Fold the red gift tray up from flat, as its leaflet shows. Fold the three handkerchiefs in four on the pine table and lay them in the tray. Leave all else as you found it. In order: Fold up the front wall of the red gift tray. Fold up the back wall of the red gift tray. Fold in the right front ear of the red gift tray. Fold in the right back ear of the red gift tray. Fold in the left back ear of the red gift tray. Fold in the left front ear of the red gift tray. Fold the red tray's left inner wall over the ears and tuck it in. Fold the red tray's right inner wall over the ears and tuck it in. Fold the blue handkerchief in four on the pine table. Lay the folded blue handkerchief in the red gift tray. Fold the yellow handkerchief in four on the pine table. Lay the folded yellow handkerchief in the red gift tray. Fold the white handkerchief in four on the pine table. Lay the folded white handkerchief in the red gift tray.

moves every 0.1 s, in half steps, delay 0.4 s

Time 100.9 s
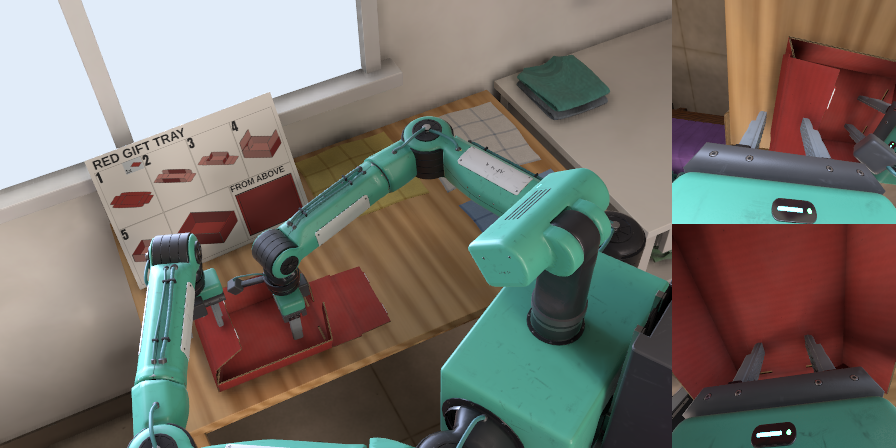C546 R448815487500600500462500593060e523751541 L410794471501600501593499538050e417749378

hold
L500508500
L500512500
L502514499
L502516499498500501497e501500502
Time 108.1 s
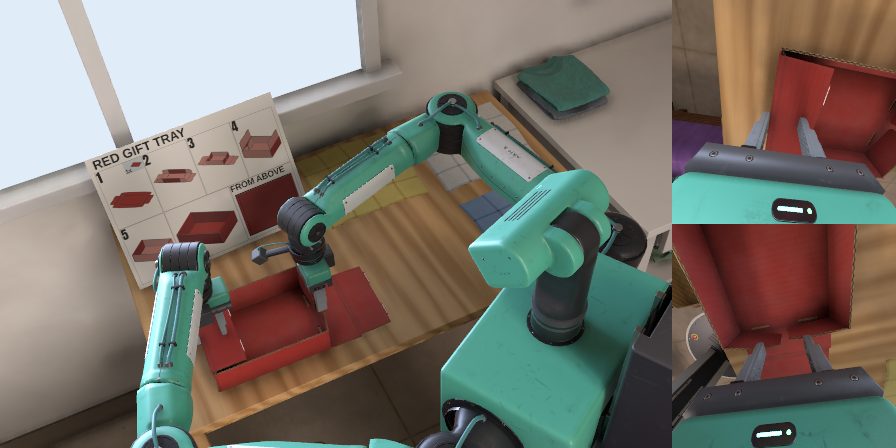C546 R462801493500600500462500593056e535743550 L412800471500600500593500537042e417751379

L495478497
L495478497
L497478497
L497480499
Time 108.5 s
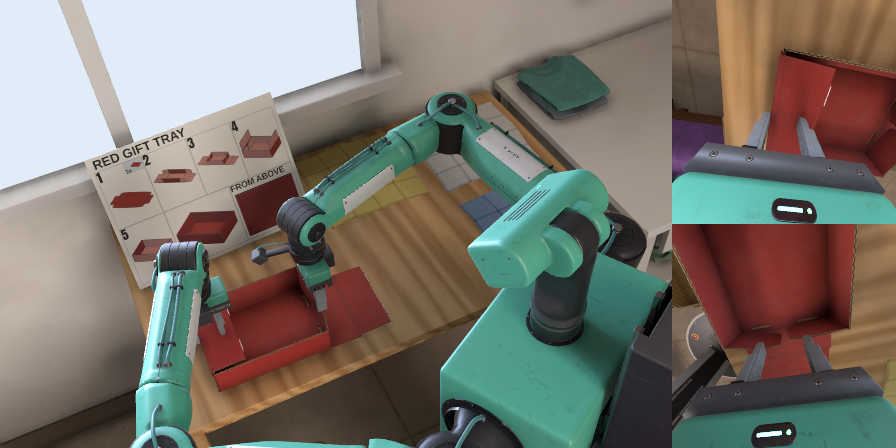C546 R462801492500600500462500593056e535743550 L411799471500600500593500538040e417751379

L497482499
L497488499498500501497
L499492498
L500496500500500500500
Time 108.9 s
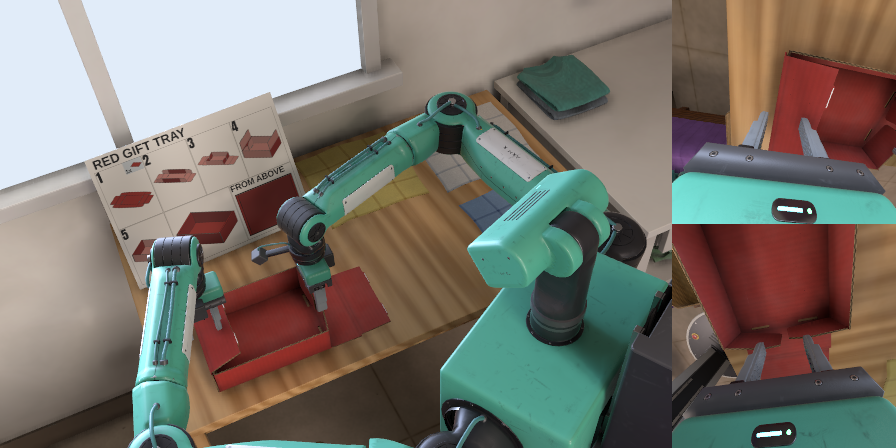C546 R462801492500600500462500593056e535743550 L410795470500600500592500538046e417749378

hold
hold
hold
hold
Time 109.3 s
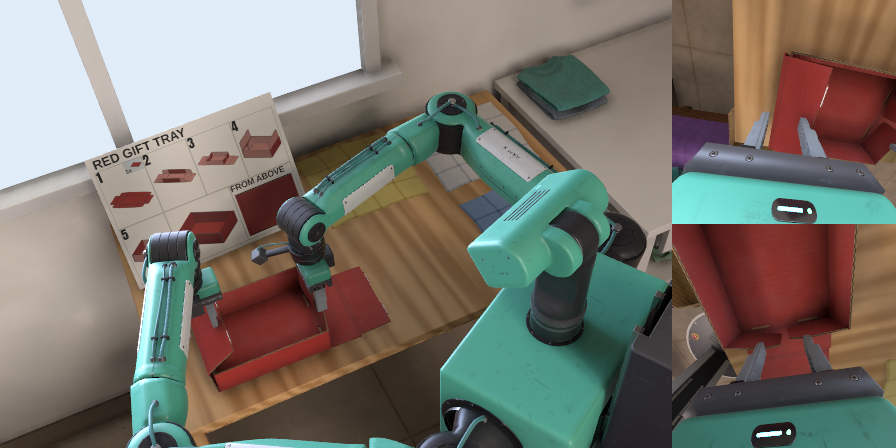C546 R462801492500600500462500593056e535743550 L409792470500600499592501538043e417748379

hold
hold
hold
L503500501
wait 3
L502500499499500498503
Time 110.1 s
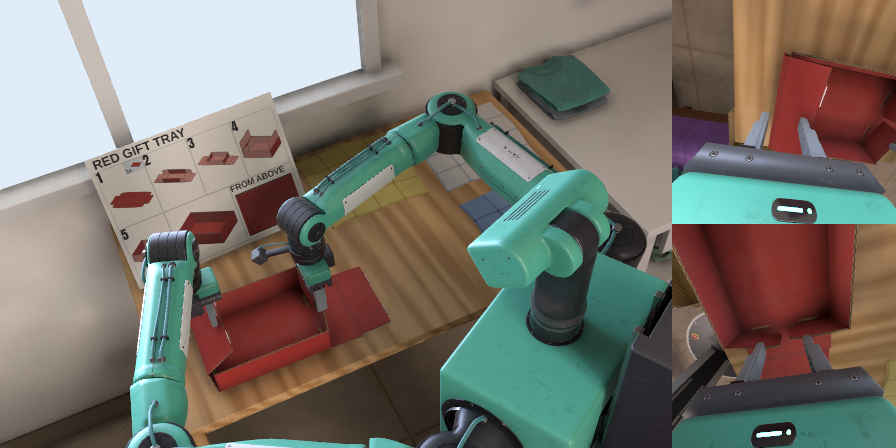C546 R462801492500600500462500593056e535743550 L409792470500600499592500538043e417748379

L503502501501500497500
L504506501503500495500
L504510501504500492500
L504510501505500490507
L505510503505500490500
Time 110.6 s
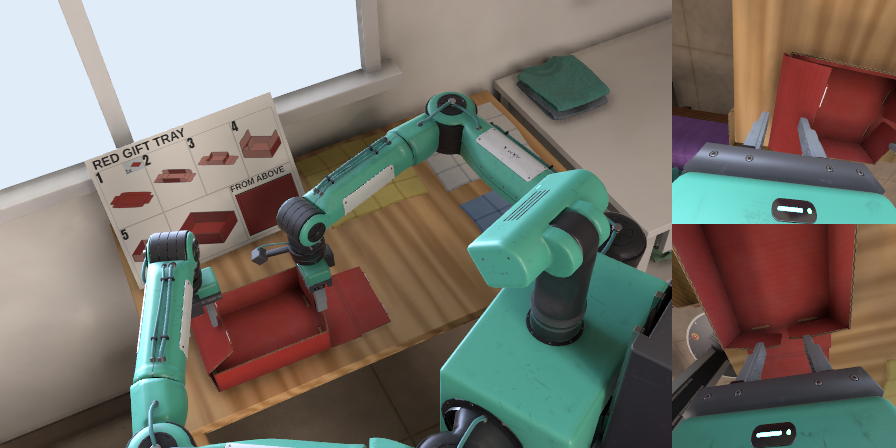C546 R462801492500600500462500593056e535743550 L409792470501600499592500538046e417748379

L505510503504500492500
L504510501504500492503
L504510501504500492500
L504512501502500493500
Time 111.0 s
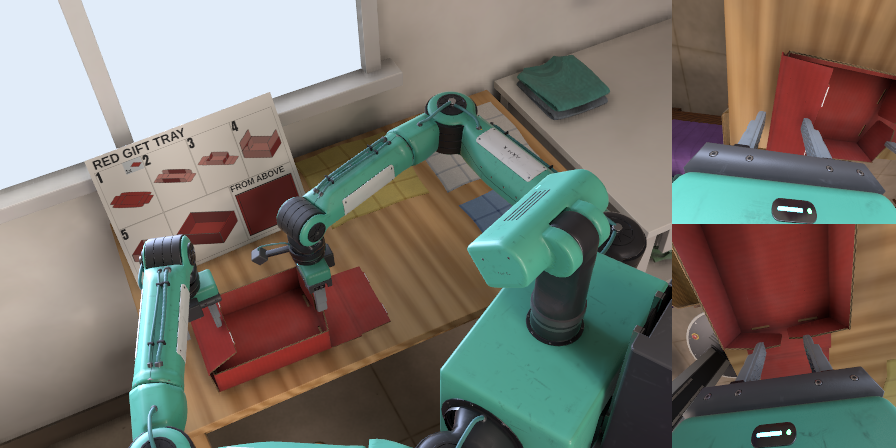C546 R462801492500600500462500593056e535743550 L409794470506600502592493538053e417750378

L504512501503500495500
L504512501
L503510501499500498500
L503510501499500498500
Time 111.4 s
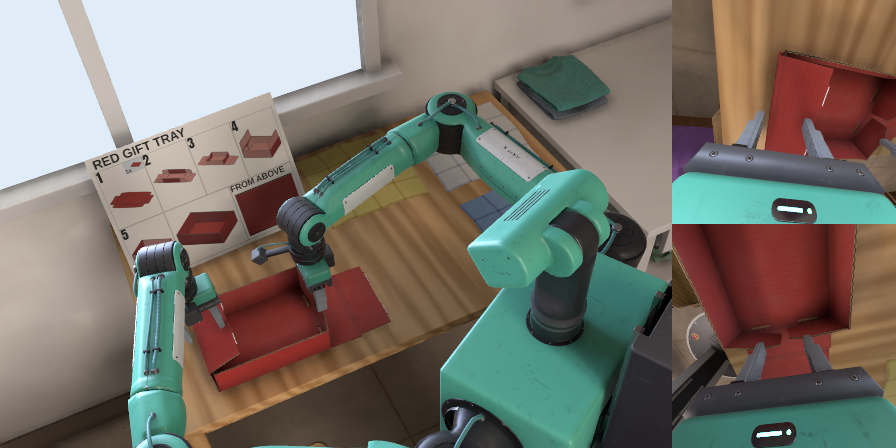C546 R462801492500600500462500593056e535743550 L410796471512599505592486538056e417753377

L502512499500500500496
L502512499
L502512499499500503500e500498506
L503512501499500504500
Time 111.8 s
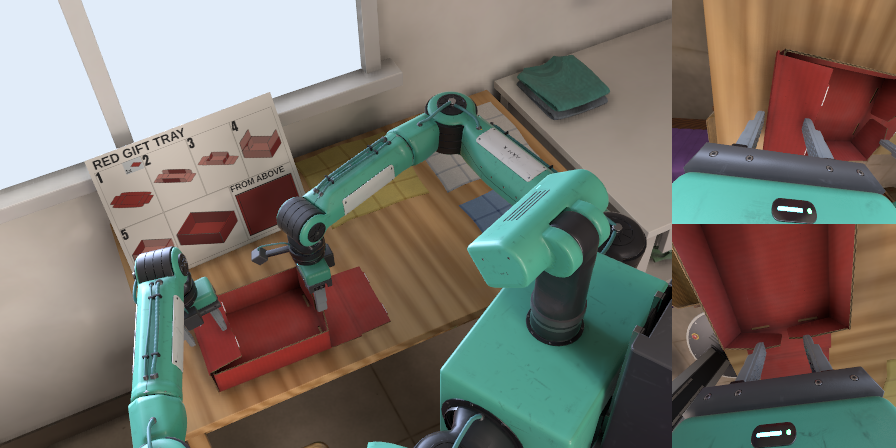C546 R462801492500600500462500593056e535743550 L411799471516599506591483537056e417755376

L503510501498500507500
L502512499496500508493
L502510499
L502508499499500504500
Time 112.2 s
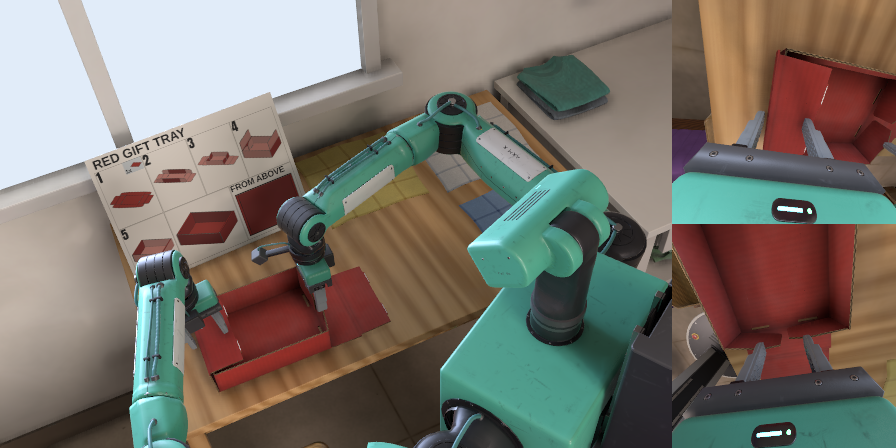C546 R462801492500600500462500593056e535743550 L411801471515599506591483537056e417755376

hold
hold
L502504499498500501500
L502506499498500501497
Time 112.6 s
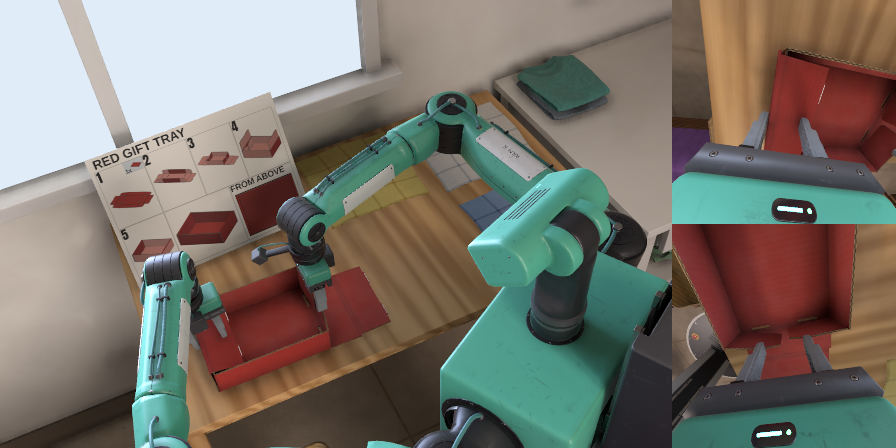C546 R462801492500600500462500593056e535743550 L411803471511599505592488538045e417755377

L502508499499500503493
L502510499497500505500
L502512499497500505492
L500514500497500505500
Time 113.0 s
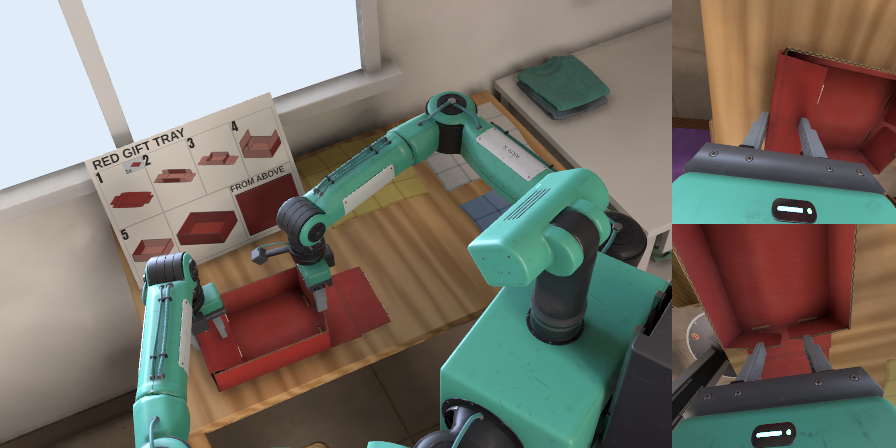C546 R462801492500600500462500593056e535743550 L411804471510599505592489538045e417755377

L500516500497500505500
L500516500497500505490
R502510499 L499516498497500505500
L502516499497500505496
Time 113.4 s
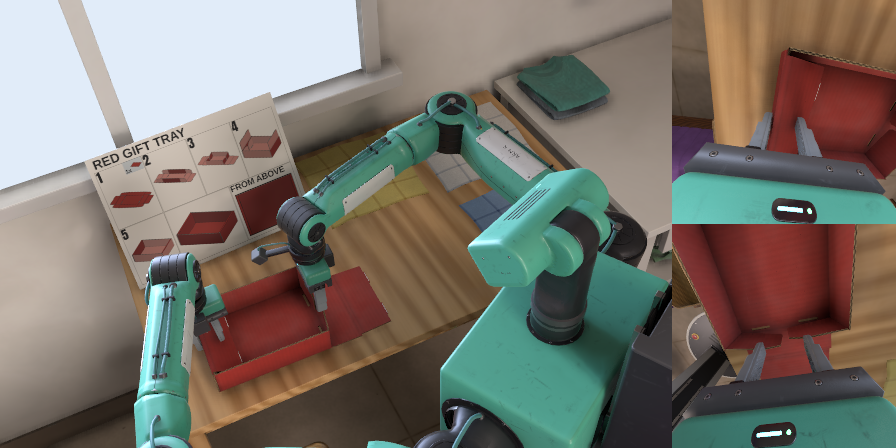C546 R462801492500600500462500593057e535743550 L411805471507600503592492538033e417755377

L499516498497500505490
L497516497
L495516497500500500490
L494518496
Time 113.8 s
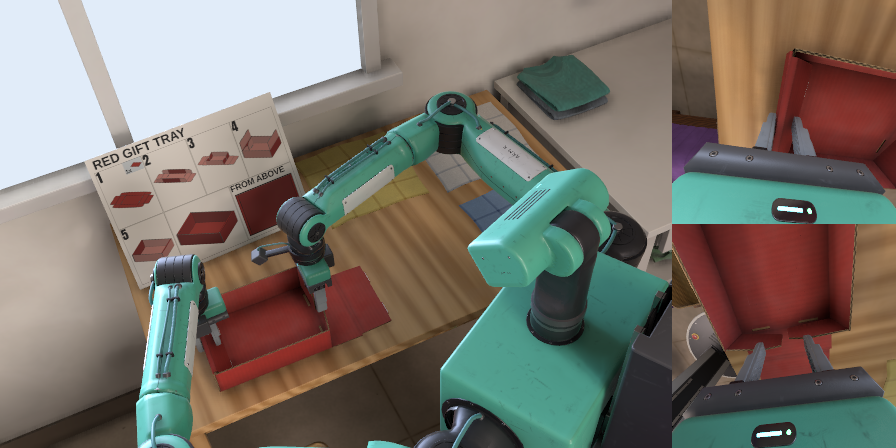C546 R462801492500600500462500593057e535743550 L410807470502600501592497538024e417755378

L501500502
hold
hold
L502500499
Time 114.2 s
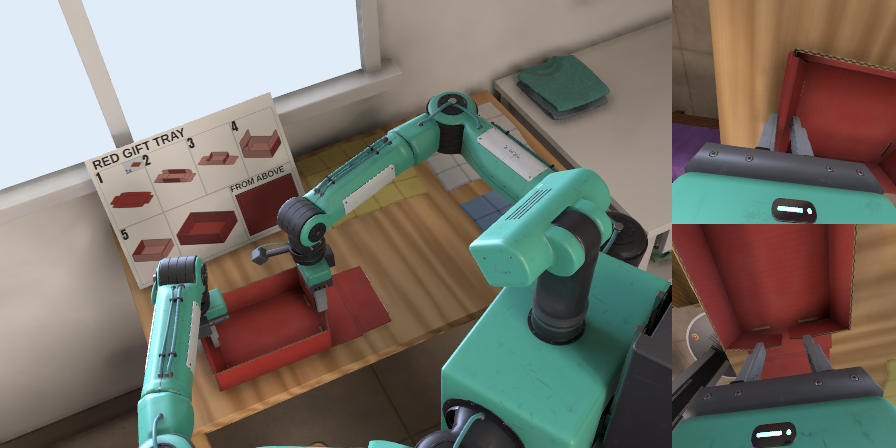C546 R463801492500600500462500593056e535743550 L409808470501600501593499538019e417755378

hold
hold
L504502499497500503510
L506504500497498505500
